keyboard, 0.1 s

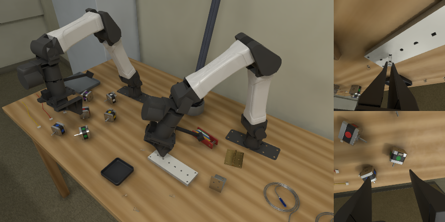R -356 549 712, 1 100 -9, 81 -6 -58, 75. L -17 634 561, -42 91 1, -4 -1 -100, 9. Camera 676, 0 62 78, 100 1 0

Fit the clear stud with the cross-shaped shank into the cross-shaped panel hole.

L> x9
